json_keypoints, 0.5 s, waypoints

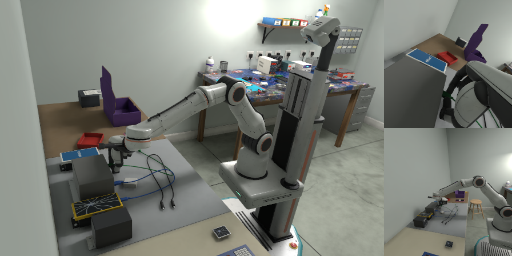R 734 -31 35, 17 -17 -97, 1 -99 17, 1, tips 25 51 154, 26 83 156, 9 64 89, -14 61 79, -31 60 72. Base. Camera 868 1002 727, -38 -82 -44, -92 38 8
{"arm": {"points": [713.4, -10.8, 151.0, 734.2, -20.4, 32.8, 734.4, -41.1, 36.3], "thumb": [25.2, 51.0, 154.1], "index": [26.3, 82.9, 155.5], "middle": [9.3, 63.9, 89.3], "ring": [-14.0, 61.4, 79.4], "little": [-31.3, 59.9, 72.2]}, "base": [0.0, 0.0, 0.000]}

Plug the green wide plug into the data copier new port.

{"arm": {"points": [717.6, -11.0, 151.0, 738.6, -21.0, 32.9, 738.8, -40.7, 36.3], "thumb": [27.8, 66.9, 146.9], "index": [28.5, 68.5, 147.6], "middle": [9.3, 64.0, 89.3], "ring": [-14.1, 61.8, 79.1], "little": [-30.8, 59.9, 72.2]}, "base": [0.1, 0.0, 0.000]}
